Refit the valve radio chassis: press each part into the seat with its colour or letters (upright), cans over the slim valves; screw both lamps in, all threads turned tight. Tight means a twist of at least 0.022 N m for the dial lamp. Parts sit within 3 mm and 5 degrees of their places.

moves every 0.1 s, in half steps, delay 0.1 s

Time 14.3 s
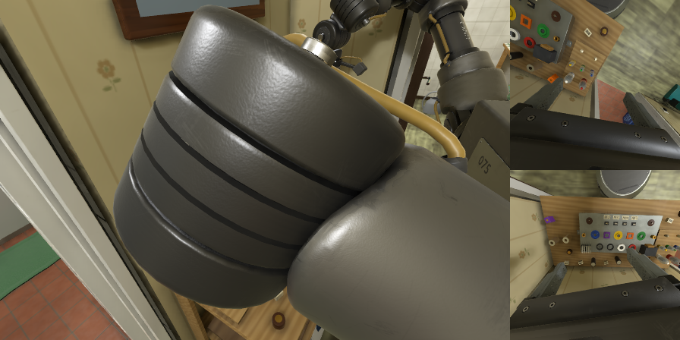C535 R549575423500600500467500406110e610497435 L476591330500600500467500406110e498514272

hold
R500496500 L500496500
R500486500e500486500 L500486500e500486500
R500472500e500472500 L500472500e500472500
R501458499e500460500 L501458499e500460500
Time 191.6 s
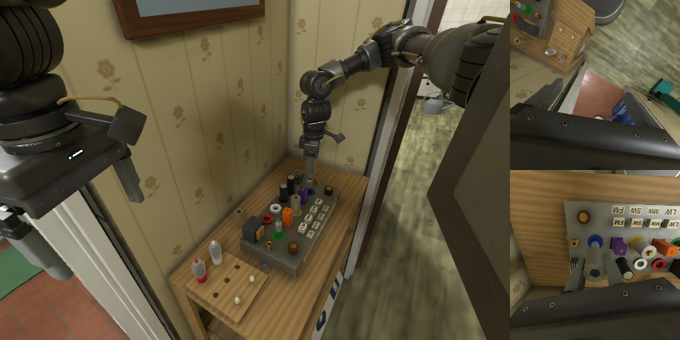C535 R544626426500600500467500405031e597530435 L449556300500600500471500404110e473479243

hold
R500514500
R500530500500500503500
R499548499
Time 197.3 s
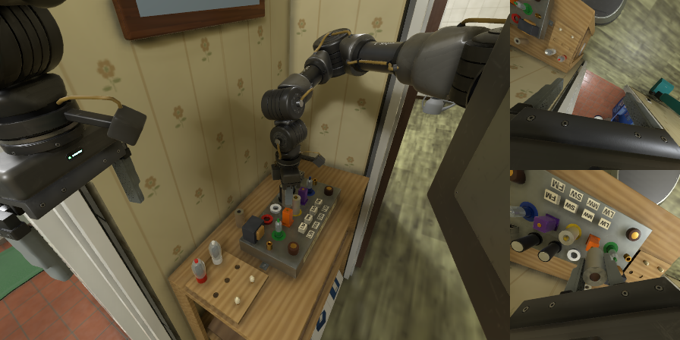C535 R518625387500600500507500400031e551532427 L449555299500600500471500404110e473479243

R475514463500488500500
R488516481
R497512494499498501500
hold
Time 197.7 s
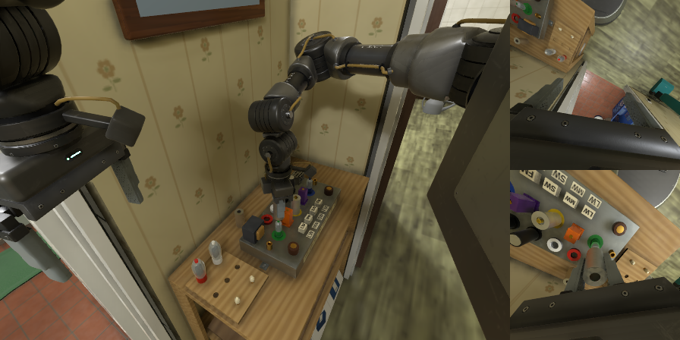C535 R510628376500600500518500402031e540533422 L449556299500600500471500404110e473479243

hold
hold
hold
hold
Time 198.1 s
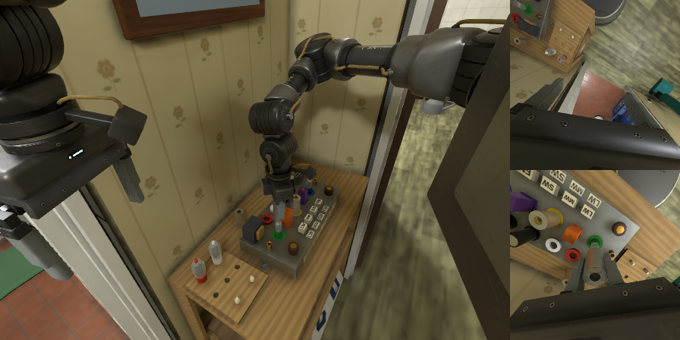C535 R510628376499600500519500402031e541534422 L449555299500600500471500404110e473479243

R500514500501500499500
R501530501
R501546499
R500554500
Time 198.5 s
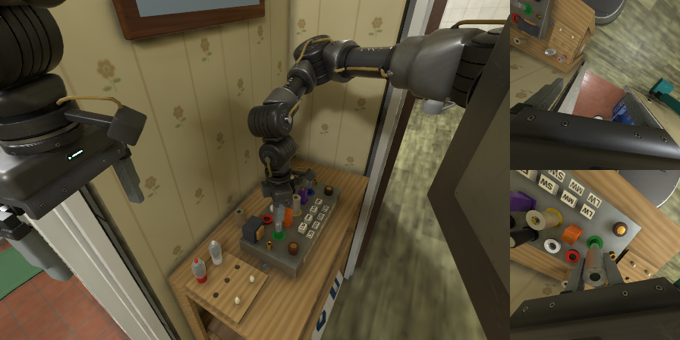C535 R510631376500600500519500402031e540536421 L449555299500600500471500404110e473479242

R500554500
R500546500
R501532499
R501520499
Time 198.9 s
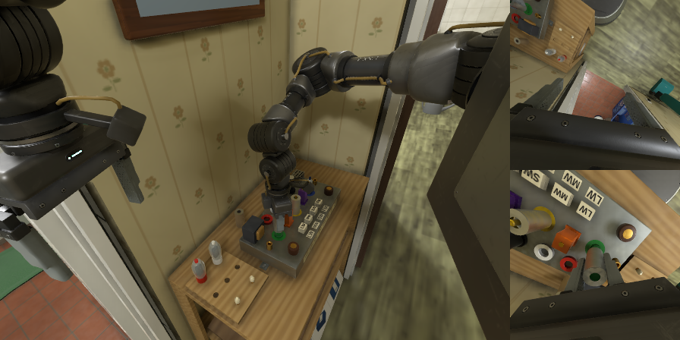C535 R510642376500600500519500402031e539543420 L449556299500600500471500404110e473479242

R500512500
R500510500e496498498
R500508500e496498498
R500506500
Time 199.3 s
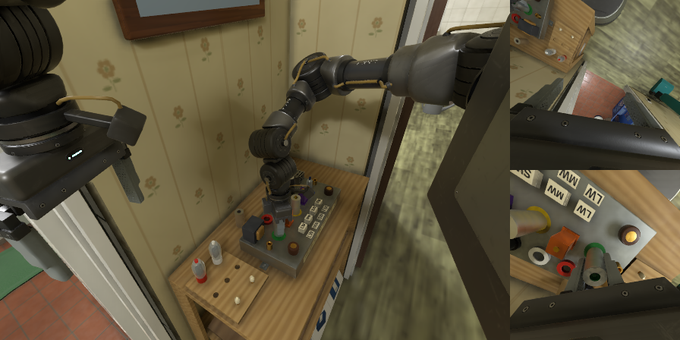C535 R510645376500600500519500402031e539545419 L449555299500600500471500404110e473479242

R500506500
R500506500
R501508499
R501508499
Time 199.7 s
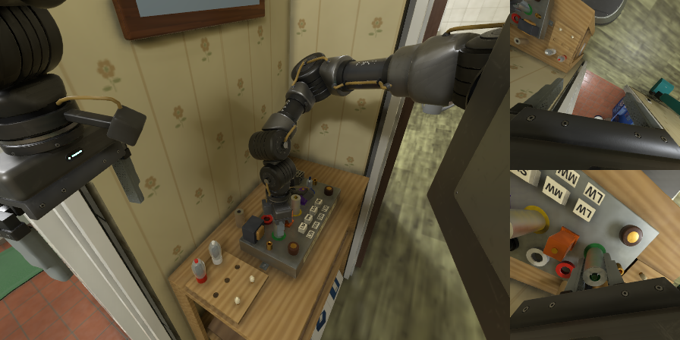C535 R510647376500600500519500402031e539545419 L449556299500600500471500404110e473479243

hold
hold
hold
R500510500
R500516500
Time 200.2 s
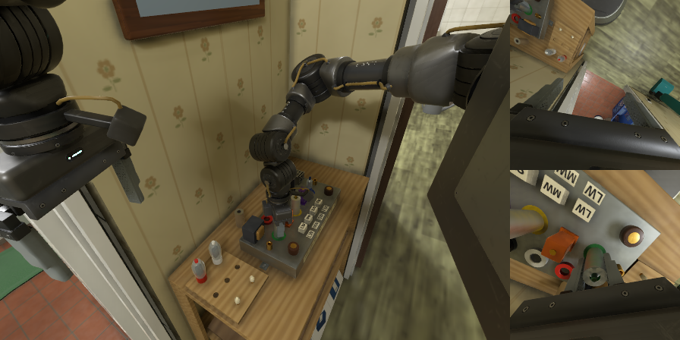C535 R510648376500600500519500402031e539546419 L449555299500600500471500404110e473479243

R501524499
R503530500
hold
hold
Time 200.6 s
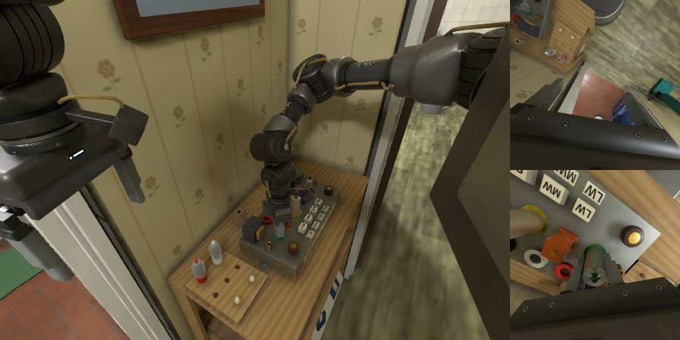C535 R510648376499600500519500402032e539546419 L450555299500600500471500404110e473479243

hold
hold
R501512499
R501498499
R501496499
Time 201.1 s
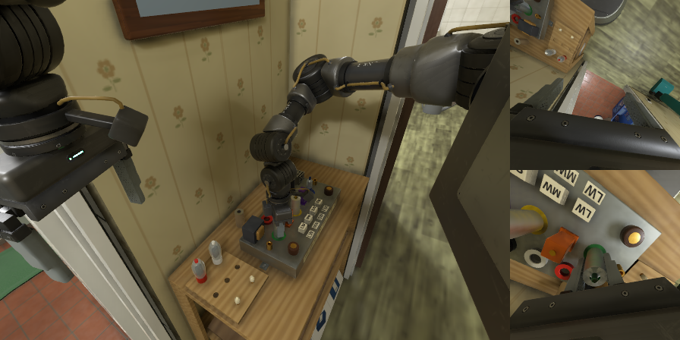C535 R510648376499600500519500402031e539547419 L450555299500600500471500404110e473479242

hold
hold
hold
R501496499500500497510
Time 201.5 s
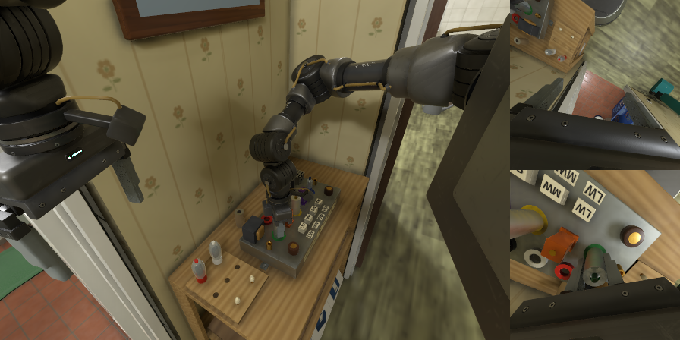C535 R510648376499600500519500402031e539547419 L449555299500600500471500404110e473479242

R501498499500500497508
hold
hold
R500500500500500500500
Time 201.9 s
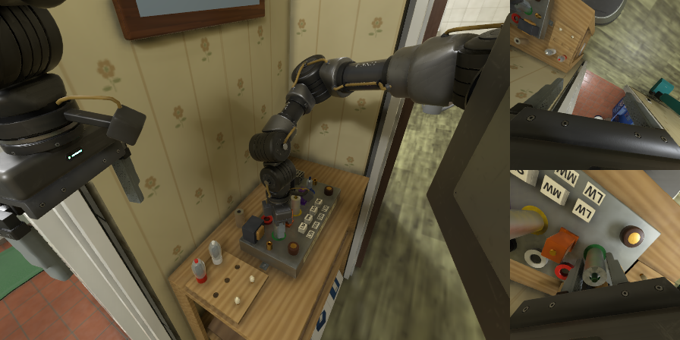C535 R510648376500600500519500402039e539546419 L449555299500600500471500404110e473479243

hold
hold
hold
hold
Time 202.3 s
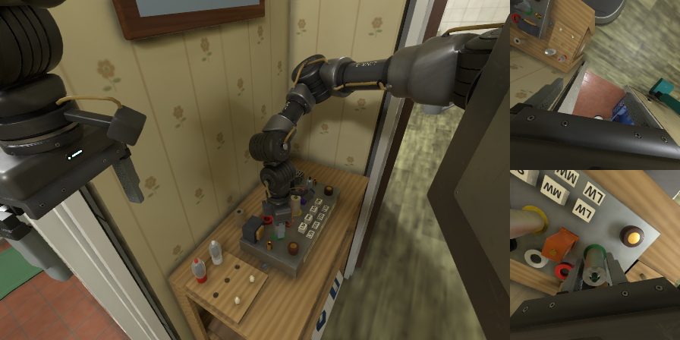C535 R510648376500600500519500402039e539546419 L449556300500600500471500404110e473479242

R501478499
R500454500
R497430500501502501500
R494422505501508501506e504446513
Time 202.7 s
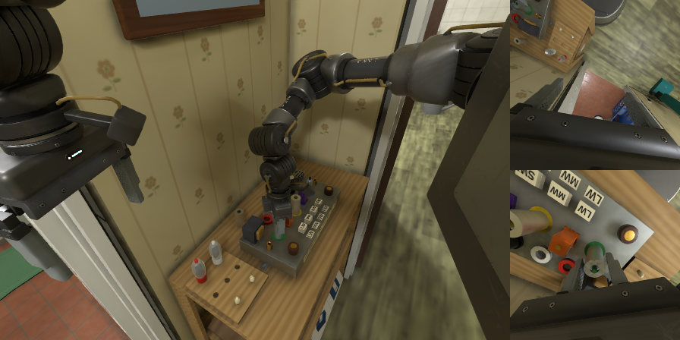C535 R510642376500600500519500402039e539544419 L449556299500600500471500404110e473479243

R478434517500514503500e506448513
R459460532498520504500
R438486548500526506500
R425506557500530506500
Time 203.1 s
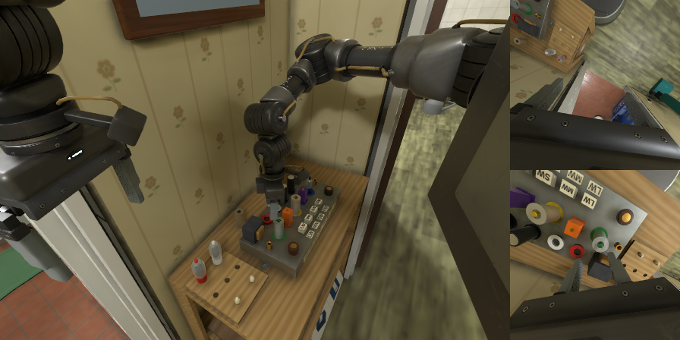C535 R504630380497600500507500400045e541534422 L449555299500600500471500404110e473479243

R420522561501530507500
R422530560501530507500
R428536554501530507500
R436540549501528507500e478522482
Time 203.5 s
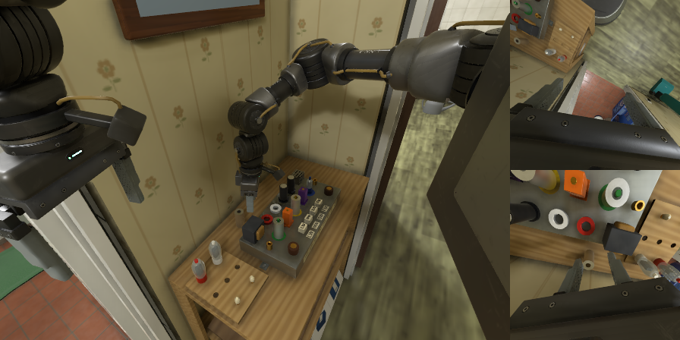C535 R490634391494600501488500401045e539537420 L449556300500600500471500404110e473479242

R451542538501522507500
R463540528503518506500
R481534515504512504500
R491524505503508503500
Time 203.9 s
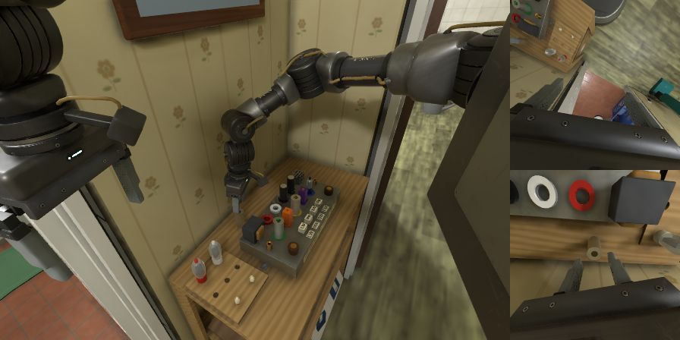C535 R479642400490599503471500404045e535542417 L449556299500600500471500404110e473479242

R500512503
hold
hold
hold
R499522499499500501500
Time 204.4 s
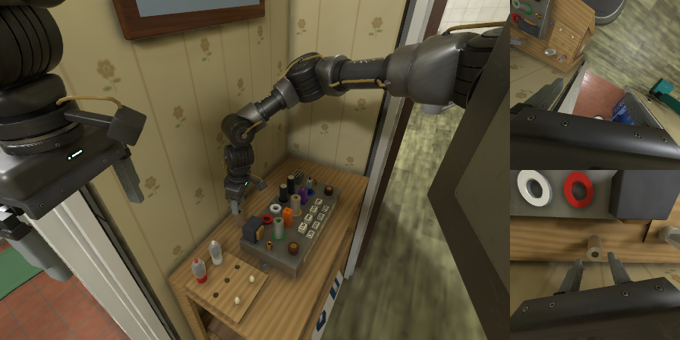C535 R478645401489599504468501405045e534544416 L449555299500600500471500404110e473479242

R499544499
R501554499
R500548500
R500536500
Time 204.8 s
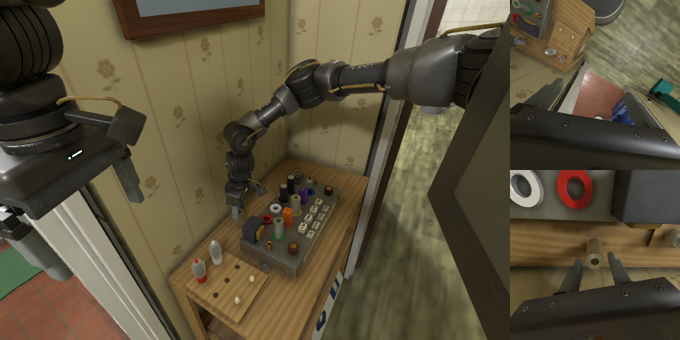C535 R477651401489599504467500405045e533549414 L449556299500600500471500404110e473479242

R501524499
R500512497
hold
R500502500
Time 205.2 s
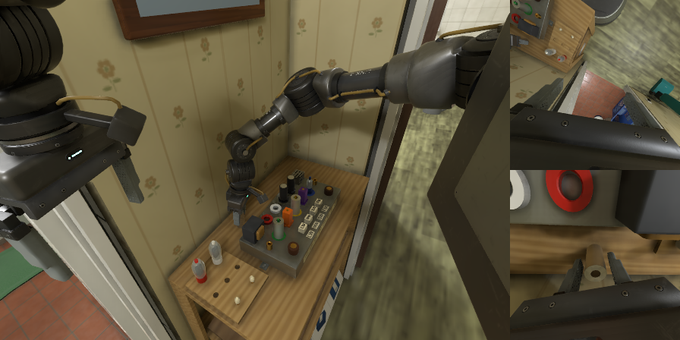C535 R478658400489599504468500405045e533553412 L449556299500600500471500404110e473479242

R500500500500500500460
R500500500500500500460
R500498500500500500460
R500500500500500500469
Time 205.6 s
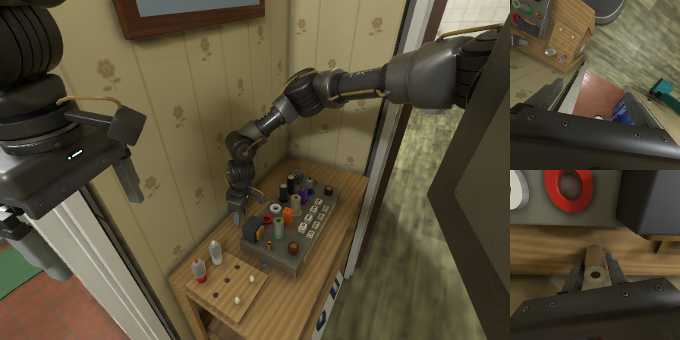C535 R477659401489599504468500405031e533553412 L449556299500600500471500404110e473479242

R500500500
hold
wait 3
R500482500e500482506
R503460500
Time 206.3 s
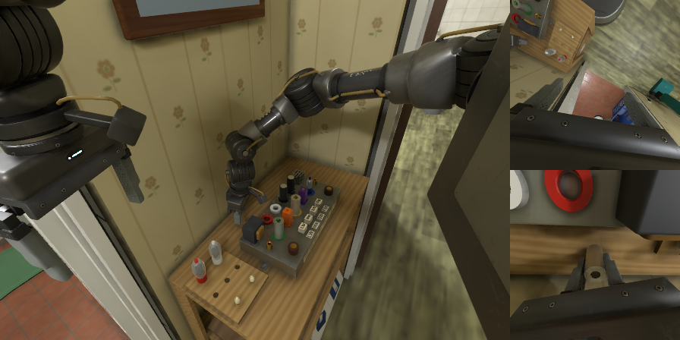C535 R478658400489599504468500405031e533553412 L449556299500600500471500404110e473479242

R508432503
R519414507
R536406513
R554410521e554442545
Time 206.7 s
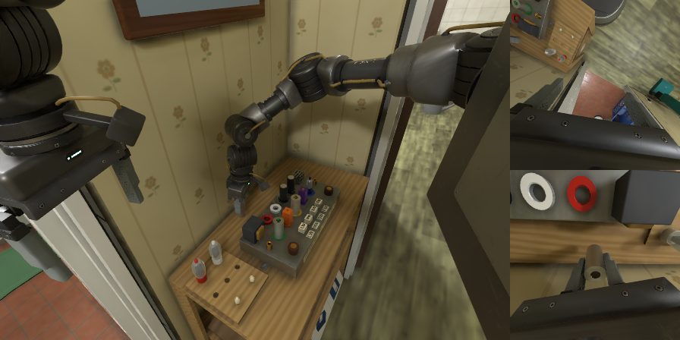C535 R480644401488599504468500405031e536544417 L449556299500600500471500404110e473479242

R574424528e570448548
R588442532e585462547
R597462536e595474543
R600472539e601480538
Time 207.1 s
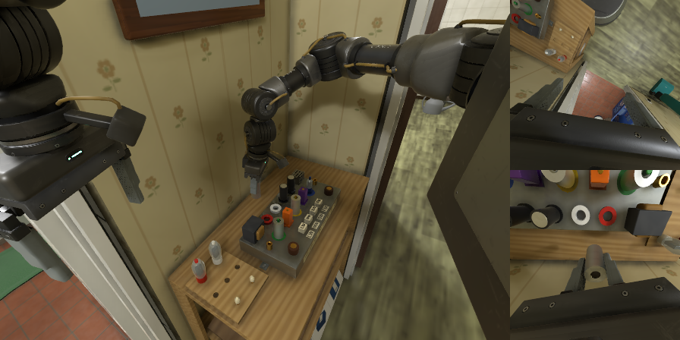C535 R496629407488599504468500405031e551534427 L449556299500600500471500404110e473479242

R604480538e607482533
R604480538
R604482538
R601482538
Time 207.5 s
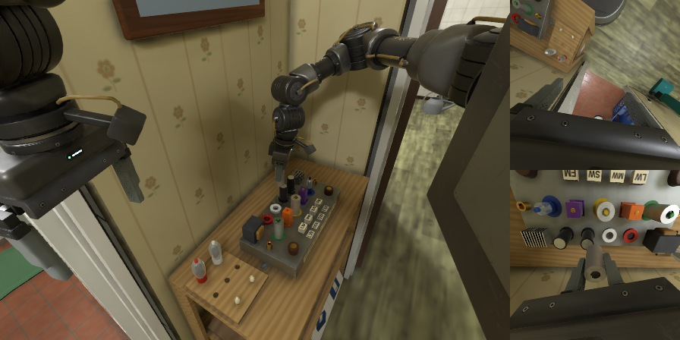C535 R514625415488599504468500405031e573530434 L449555300500600500471500404110e473479243

R597486536
R593492535
R579504528
R557514521
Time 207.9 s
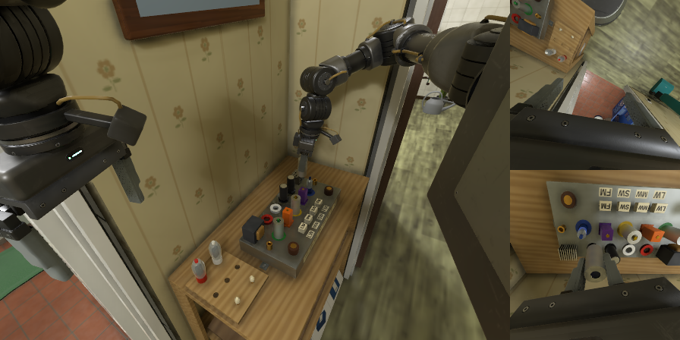C535 R535622422488599504468500405031e597529435 L449556299500600500471500404110e473479243

R532520512
R512520505
R501512501
hold
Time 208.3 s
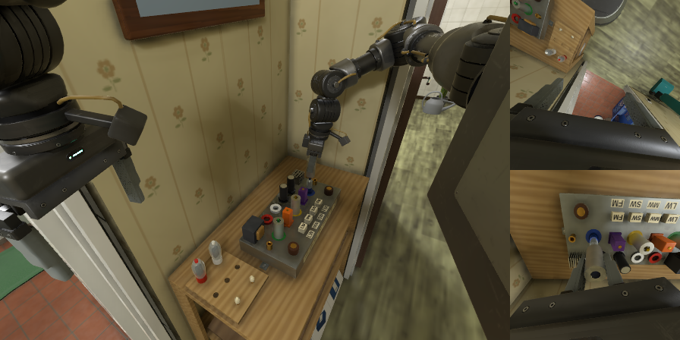C535 R543626426489599504468500405031e605529434 L449556299500600500471500404110e473479242

hold
hold
hold
R499514499
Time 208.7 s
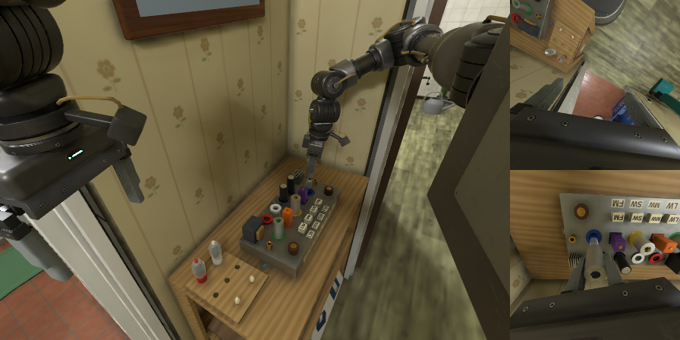C535 R543626426489599504468500405031e604530434 L449555299500600500471500404110e473479242

R499530499501502501500
R499548499
R500556500
R501554501
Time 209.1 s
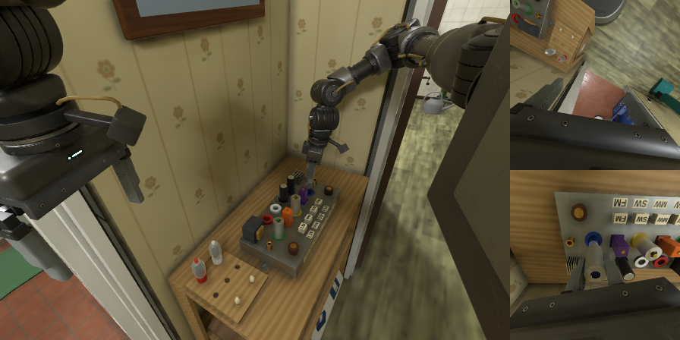C535 R543632425488599504467500406031e602531435 L449556299500600500471500404110e473479243

R500546500
R500532500
R499520499
R501512499
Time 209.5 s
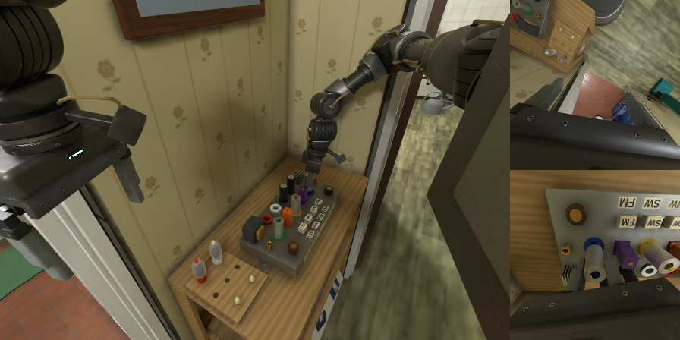C535 R543642426488599504467500406031e598534435 L449556300500600500471500404110e473479242

R501508499
R501506499
R500506500
R500506500
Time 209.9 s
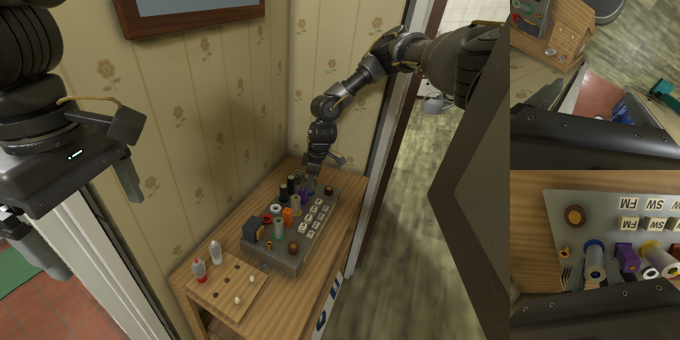C535 R543644426488599504467500406031e597535435 L449555299500600500471500404110e473479242

R500506500
R500508500
R499508499
R499506499
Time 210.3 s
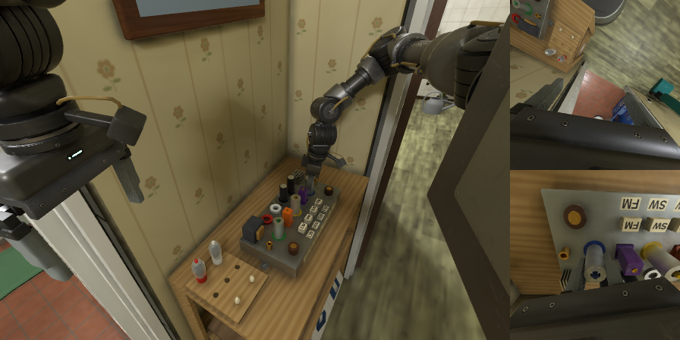C535 R543646426488599504467500406031e597535435 L449556299500600500471500404110e473479243

hold
hold
hold
R500510500e490498501
R500518500
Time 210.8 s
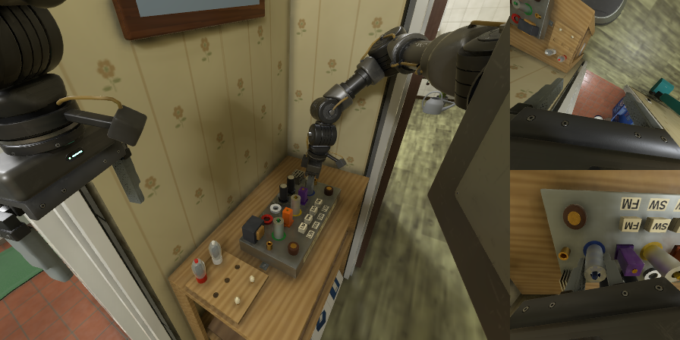C535 R543646426488599505467500406031e596535435 L449555299500600500471500404110e473479243

R500524500
R500530500
R500530500
hold
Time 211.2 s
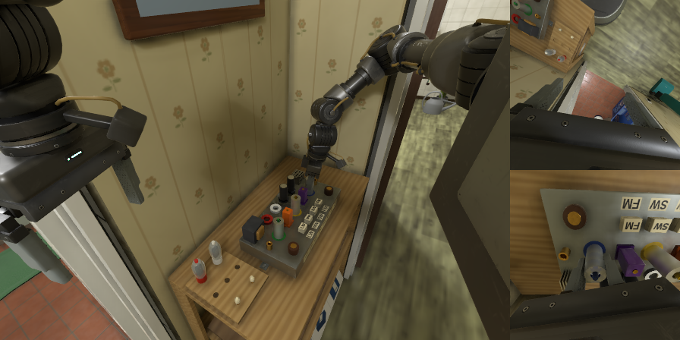C535 R543646426487599505467500406031e595535435 L449555299500600500471500404110e473479243

hold
R500514500
R500500500
R500496500
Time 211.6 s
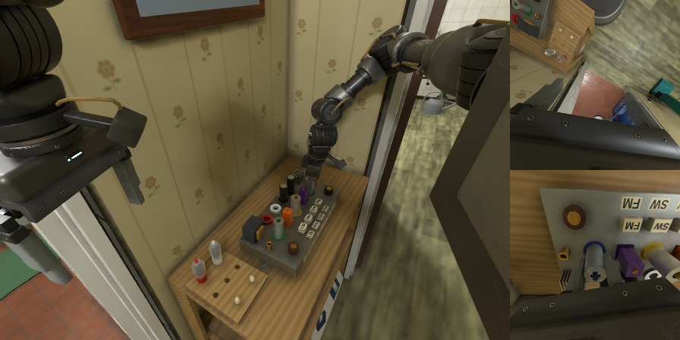C535 R543646426487599505467500406031e596535435 L449556299500600500471500404110e473479243

hold
R499496499
hold
R499496499499498499510
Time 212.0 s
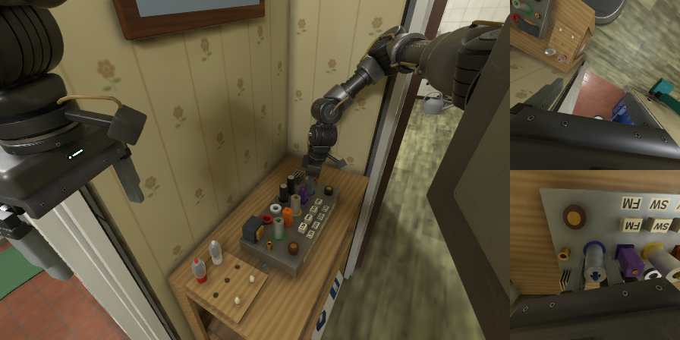C535 R543646426487599505467500406031e596535435 L449555299500600500471500404110e473479243

R499496499499498499508
R499498499
hold
hold
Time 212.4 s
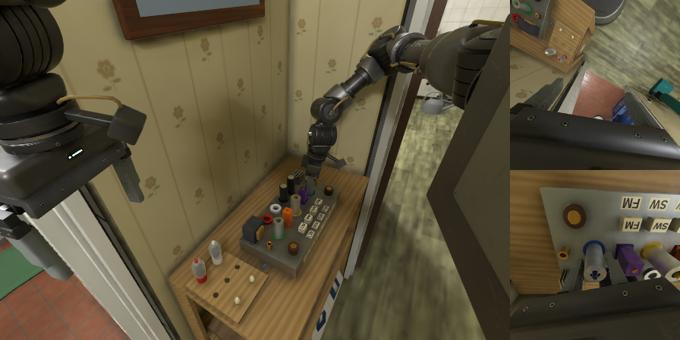C535 R543646426487599504467500405039e596535435 L449555300500600500471500404110e473479243

hold
hold
hold
hold
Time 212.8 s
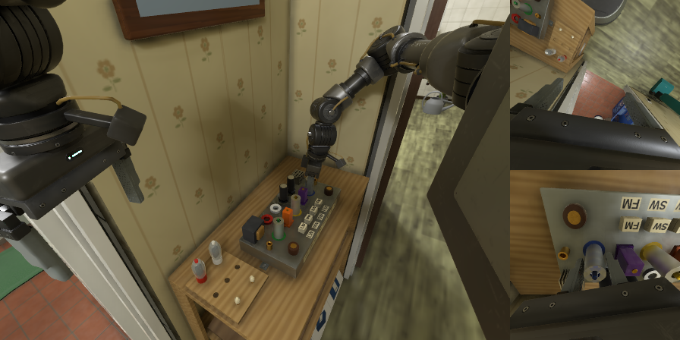C535 R543646426488599504468500405039e596535435 L449555300500600500471500404110e473479242

R500476500
R499452499
R496432496
R488426487501502499510
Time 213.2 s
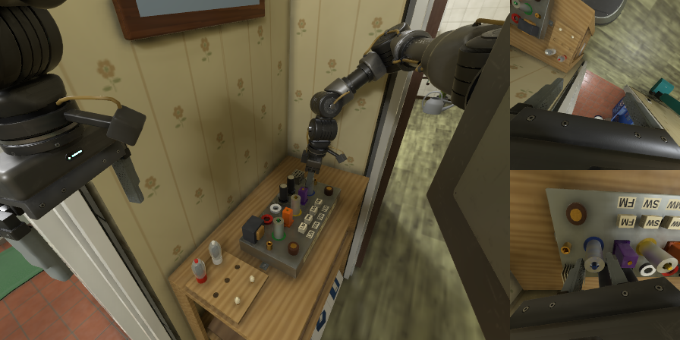C535 R543640425488599504468500405039e598533435 L449556300500600500471500404110e473479243

R465436470
R442456450
R423478435
R415492429499498499500e387498500
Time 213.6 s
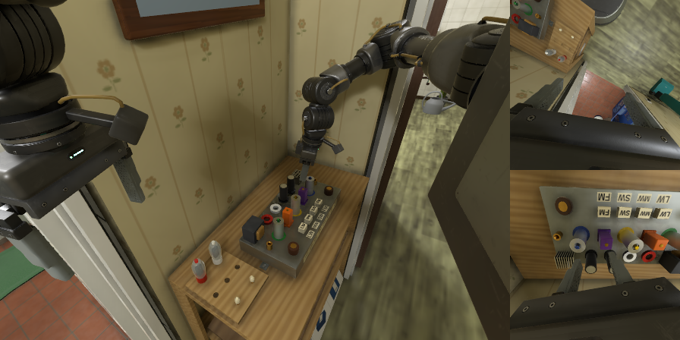C535 R535628418488599505467501406049e595531435 L449555299500600500471500404110e473479243

R413500427e380502492
R413504427499496499500e382508485
R419506428499486496500e381510475
R420506429499474496500e384504467
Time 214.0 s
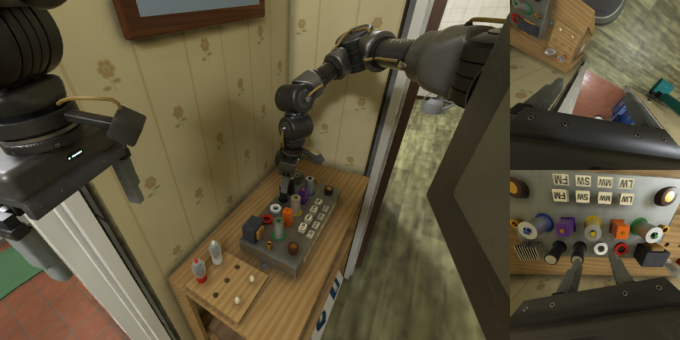C535 R519628405489599504468500405049e571532434 L449556299500600500471500404110e473479243

R422506431497470494500
R422506431499468493500
R422506431499468493500
R422504431499468493500
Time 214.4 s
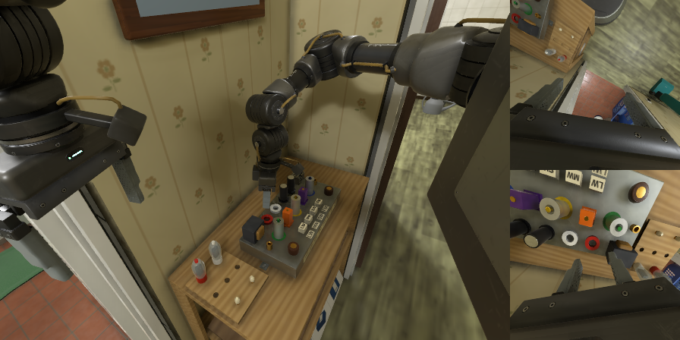C535 R502629390493600501488500401049e548533426 L449556299500600500471500404110e473479243

R422504431499468493500
R422506431502470493500
R420506429500476494500e409500420
R417506429500484497500
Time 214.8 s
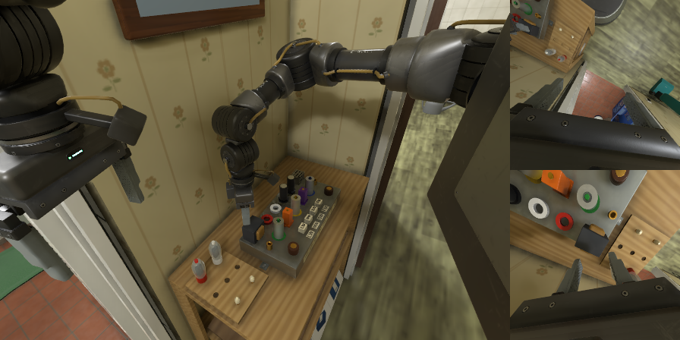C535 R484631374499600500513500401049e527535412 L449555299500600500471500404110e473479243

R415504429501492499500
R419506430
R419508430
R426510435
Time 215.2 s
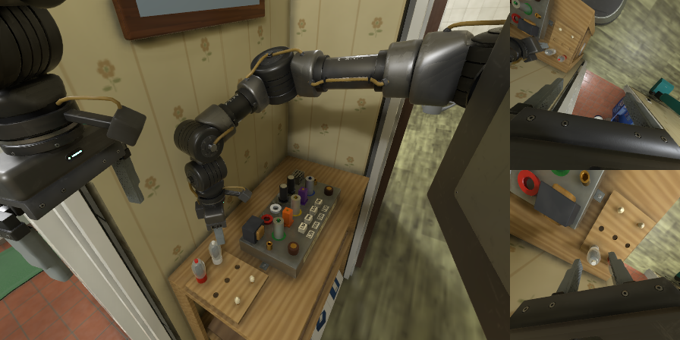C535 R466632359501600500518500402049e511536393 L449556299500600500471500404110e473479243

R436512444
R450512459
R467514473
R481512485
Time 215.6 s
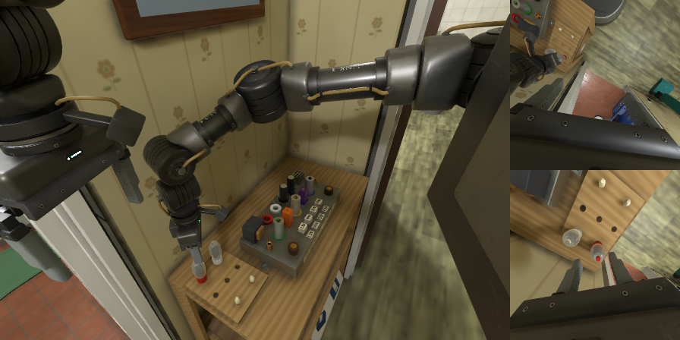C535 R454634348501600501518500402049e502539376 L449556299500600500471500404110e473479243

R493508495
hold
R500500500
hold
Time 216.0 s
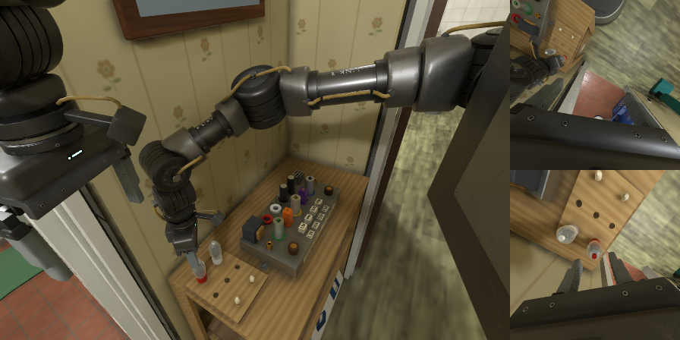C535 R452636347500600501518500402049e501540372 L449556299500600500471500404110e473479242

R500506500
R499530501499498501500
R497556503
R498568504
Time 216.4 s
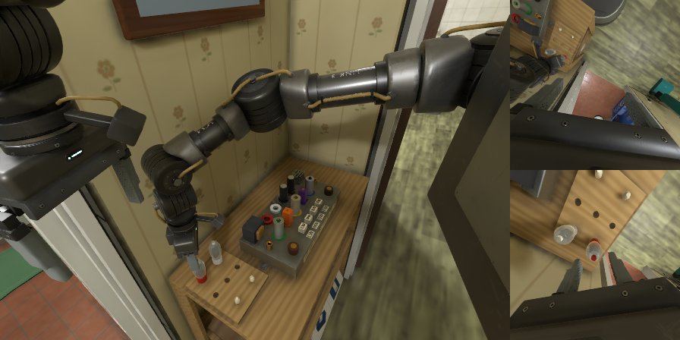C535 R452638347500600500519500402049e501542371 L449555299500600500471500404110e473479242

R499566501e503538473
R500550500
R501532499
R501518499
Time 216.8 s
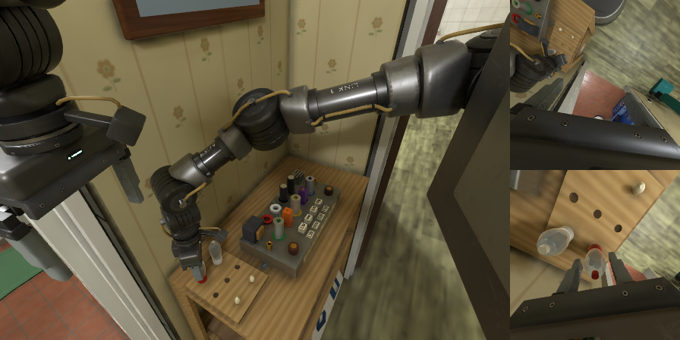C535 R452651348500600500519500402049e501550366 L449556299500600500471500404110e473479242

R500508500
hold
hold
R500500500500500500460
R500500500500500500460
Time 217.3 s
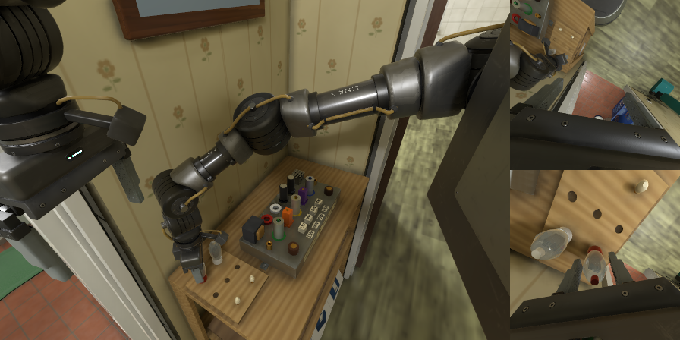C535 R452654347500600500519500402049e501552364 L449556299500600500471500404110e473479242

R500500500500500500460
R500500500500500500460
R500500500500500500490
R501500499500500500490
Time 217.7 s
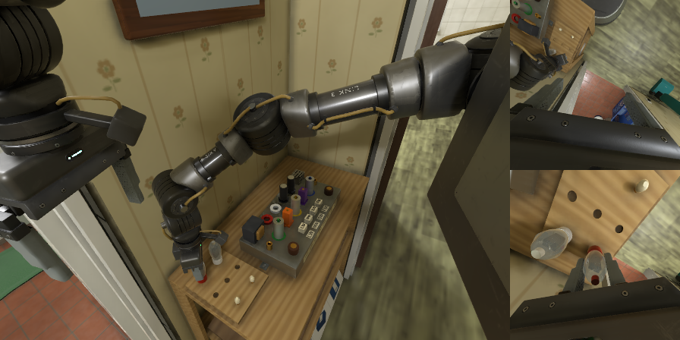C535 R451654347500600500519500402035e501552364 L449556299500600500471500404110e473479242

R501500499500500500490
hold
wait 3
R501482501
R501460501
